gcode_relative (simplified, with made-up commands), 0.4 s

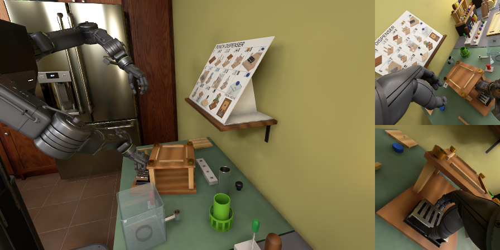R 475 6 55, -2 8 -100, 96 -26 -4, 48, tips 13 8 105, 20 69 106, 5 68 105, -8 34 51, -18 34 46. L 493 101 403, 0 0 -100, -87 50 0, 23, tips 13 -22 105, 20 -57 105, 5 -57 105, -9 -34 56, -18 -32 50. Base. Camera 472 -738 549, 26 90 -36, 96 -29 -2

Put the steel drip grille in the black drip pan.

T1 G91 G1 X1.8 Y-1.6 Z-6.3 A0.0 B-0.2 C0.0 S33.3
T2 G91 G1 X0.0 Y0.0 Z0.0 A0.0 B0.0 C0.0 S22.7
